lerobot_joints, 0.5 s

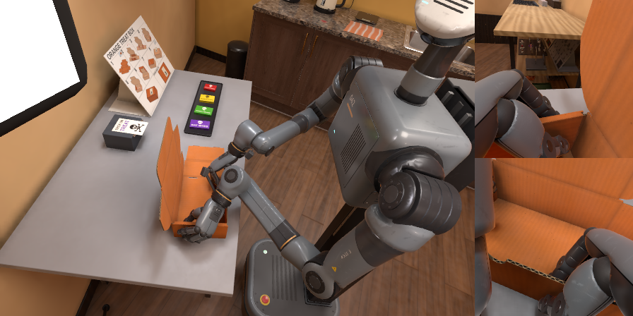R joints -2 34 -41 123 18 -63 54, 420 -58 23, -20 38 -90, 98 10 -17, 0, tips 17 27 122, 23 39 120, 6 41 120, -12 44 118. L joints 10 12 -50 92 -40 -103 155, 516 139 47, 68 9 -73, 9 -99 -4, 4, tips 16 -28 123, 24 -49 124, 6 -48 125, -13 -48 121. Torso joints 713. Base. Camera 417 525 804, -4 -69 -73, -99 -7 12
{"right_j1.pos": -1.8, "right_j2.pos": 34.5, "right_j3.pos": -40.9, "right_j4.pos": 123.4, "right_j5.pos": 18.4, "right_j6.pos": -63.2, "right_j7.pos": 54.4, "right_grip.pos": 0, "right_thumb_x.pos": 16.6, "right_thumb_y.pos": 26.6, "right_thumb_z.pos": 122.3, "right_index_x.pos": 22.8, "right_index_y.pos": 39.0, "right_index_z.pos": 120.2, "right_middle_x.pos": 5.6, "right_middle_y.pos": 40.7, "right_middle_z.pos": 119.7, "right_ring_x.pos": -12.3, "right_ring_y.pos": 43.9, "right_ring_z.pos": 117.8, "left_j1.pos": 9.8, "left_j2.pos": 11.9, "left_j3.pos": -49.9, "left_j4.pos": 92.2, "left_j5.pos": -39.8, "left_j6.pos": -103.0, "left_j7.pos": 155.3, "left_grip.pos": 4, "left_thumb_x.pos": 16.4, "left_thumb_y.pos": -28.1, "left_thumb_z.pos": 123.2, "left_index_x.pos": 23.6, "left_index_y.pos": -48.8, "left_index_z.pos": 124.4, "left_middle_x.pos": 5.6, "left_middle_y.pos": -48.3, "left_middle_z.pos": 124.7, "left_ring_x.pos": -12.7, "left_ring_y.pos": -48.3, "left_ring_z.pos": 121.2, "t1.pos": 712.9, "forward.pos": 0.0, "left.pos": 0.0, "turn_left.pos": 0.0}

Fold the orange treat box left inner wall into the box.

{"right_j1.pos": -1.9, "right_j2.pos": 33.9, "right_j3.pos": -41.5, "right_j4.pos": 121.1, "right_j5.pos": 18.2, "right_j6.pos": -61.7, "right_j7.pos": 54.2, "right_grip.pos": 0, "right_thumb_x.pos": 20.8, "right_thumb_y.pos": 60.3, "right_thumb_z.pos": 109.1, "right_index_x.pos": 22.0, "right_index_y.pos": 27.4, "right_index_z.pos": 113.5, "right_middle_x.pos": 5.6, "right_middle_y.pos": 37.9, "right_middle_z.pos": 118.5, "right_ring_x.pos": -12.6, "right_ring_y.pos": 44.3, "right_ring_z.pos": 118.2, "left_j1.pos": 14.8, "left_j2.pos": 10.2, "left_j3.pos": -55.2, "left_j4.pos": 79.9, "left_j5.pos": -45.2, "left_j6.pos": -107.0, "left_j7.pos": 158.1, "left_grip.pos": 1, "left_thumb_x.pos": 17.4, "left_thumb_y.pos": -39.0, "left_thumb_z.pos": 120.1, "left_index_x.pos": 22.5, "left_index_y.pos": -41.0, "left_index_z.pos": 121.0, "left_middle_x.pos": 5.6, "left_middle_y.pos": -44.7, "left_middle_z.pos": 123.3, "left_ring_x.pos": -12.7, "left_ring_y.pos": -46.5, "left_ring_z.pos": 120.5, "t1.pos": 711.8, "forward.pos": 0.0, "left.pos": 0.0, "turn_left.pos": 0.0}
